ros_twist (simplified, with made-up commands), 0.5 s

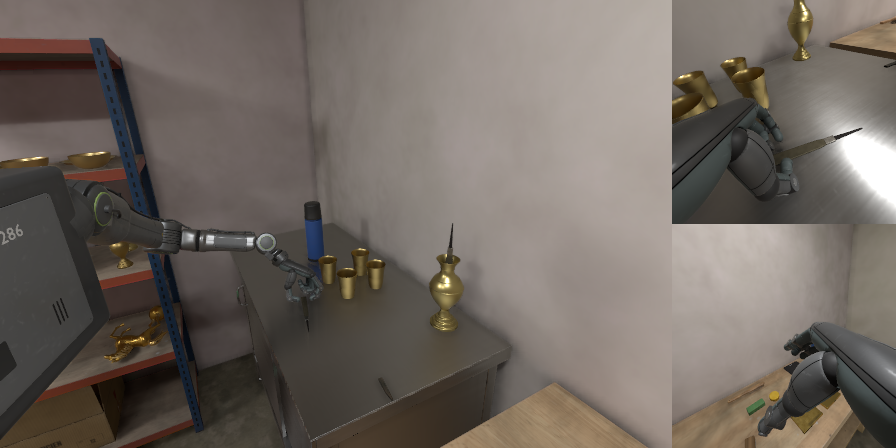R 606 -424 501, 61 44 -66, 76 -57 33, 114, tips 18 -13 147, 25 124 148, 5 125 149, -15 125 145, -33 123 122. L 483 604 12, 3 -41 -91, -100 -7 0, 18, tips 20 -31 128, 20 -81 129, 8 -52 88, -12 -47 79, -26 -47 71. Camera 527 -390 653, 7 94 -34, 99 -10 -5

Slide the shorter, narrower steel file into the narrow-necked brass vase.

right_twist: {linear: {x: 0.000, y: 0.000, z: 0.000}, angular: {x: 0.00, y: 0.00, z: 0.00}}
right_gripper: {position: 0.114}
right_thumb: {thumb_x: 0.000, thumb_y: 0.000, thumb_z: 0.000}
right_index: {index_x: 0.000, index_y: 0.000, index_z: 0.000}
right_middle: {middle_x: 0.000, middle_y: 0.000, middle_z: 0.000}
right_ring: {ring_x: 0.000, ring_y: 0.000, ring_z: 0.000}
right_little: {little_x: 0.000, little_y: 0.000, little_z: 0.000}
left_twist: {linear: {x: -0.001, y: -0.003, z: -0.010}, angular: {x: 0.00, y: 0.00, z: 0.00}}
left_gripper: {position: 0.018}
left_thumb: {thumb_x: 0.000, thumb_y: 0.000, thumb_z: 0.000}
left_index: {index_x: 0.000, index_y: 0.000, index_z: 0.000}
left_middle: {middle_x: 0.000, middle_y: 0.000, middle_z: 0.000}
left_ring: {ring_x: 0.000, ring_y: 0.000, ring_z: 0.000}
left_little: {little_x: 0.000, little_y: 0.000, little_z: 0.000}
